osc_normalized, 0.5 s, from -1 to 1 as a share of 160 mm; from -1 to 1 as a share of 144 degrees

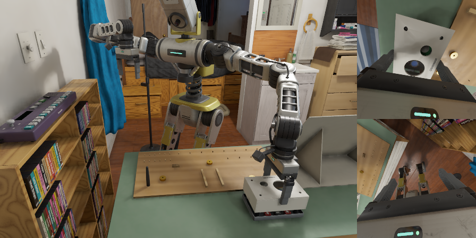R 320 -118 327, 0 0 -100, 0 -100 0, 110. L 373 615 80, 0 -1 -100, -71 -70 1, 105. Base. Camera 1013 748 569, -71 -58 -40, -63 78 0

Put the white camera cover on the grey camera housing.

[0.000, 0.000, 0.000, 0.000, 0.000, 0.000, -1.00, -0.001, -0.002, -0.058, 0.000, 0.000, 0.000, -0.75, 0.000, 0.000, 0.000]
